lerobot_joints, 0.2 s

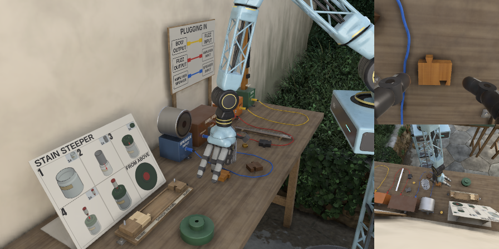R joints 6 44 10 126 -27 11 -43, 565 34 55, 1 3 -100, 33 94 4, 75, tips 0 -50 176, 30 124 157, 0 48 178, -30 125 157. Torso joints 650. Camera 452 1069 690, 21 -89 -40, -97 -22 -3
{"j1.pos": 6.1, "j2.pos": 43.5, "j3.pos": 10.2, "j4.pos": 126.1, "j5.pos": -27.2, "j6.pos": 11.3, "j7.pos": -42.6, "grip.pos": 49, "thumb_x.pos": 0.0, "thumb_y.pos": -50.2, "thumb_z.pos": 175.5, "index_x.pos": 30.3, "index_y.pos": 124.2, "index_z.pos": 157.3, "middle_x.pos": 0.0, "middle_y.pos": 48.4, "middle_z.pos": 177.8, "ring_x.pos": -30.3, "ring_y.pos": 124.6, "ring_z.pos": 156.9, "t1.pos": 649.9}

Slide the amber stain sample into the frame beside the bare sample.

{"j1.pos": 5.4, "j2.pos": 44.9, "j3.pos": 9.2, "j4.pos": 125.8, "j5.pos": -27.7, "j6.pos": 10.0, "j7.pos": -42.7, "grip.pos": 50, "thumb_x.pos": 0.0, "thumb_y.pos": -50.3, "thumb_z.pos": 175.6, "index_x.pos": 30.3, "index_y.pos": 124.5, "index_z.pos": 157.0, "middle_x.pos": 0.0, "middle_y.pos": 48.8, "middle_z.pos": 177.9, "ring_x.pos": -30.3, "ring_y.pos": 124.1, "ring_z.pos": 156.7, "t1.pos": 649.9}
